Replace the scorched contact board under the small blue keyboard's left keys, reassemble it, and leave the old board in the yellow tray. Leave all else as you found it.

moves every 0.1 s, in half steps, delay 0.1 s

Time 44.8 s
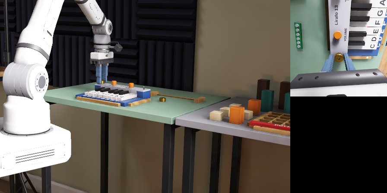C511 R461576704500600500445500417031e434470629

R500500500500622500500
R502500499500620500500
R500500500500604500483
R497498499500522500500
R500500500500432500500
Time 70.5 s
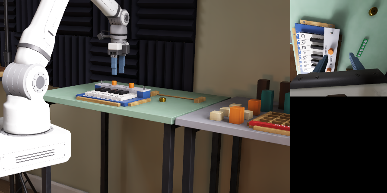C511 R479565700500600501538499592063e439469624

R519510453497522499500
R509508476498512501500
R503502492500504500500
hold
hold
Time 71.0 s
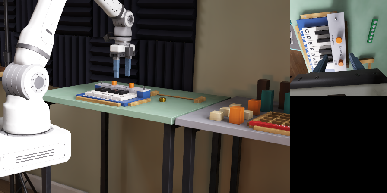C511 R484567689500600500555500584063e440466618

R503512501
R503526501
R502536499
R500536500
R500534500
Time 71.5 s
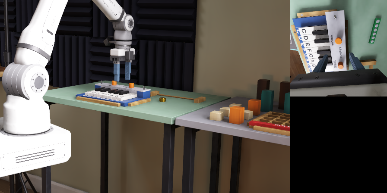C511 R484571689500600500554500584063e441467620

R500526500
R500514500
R500506500
hold
hold
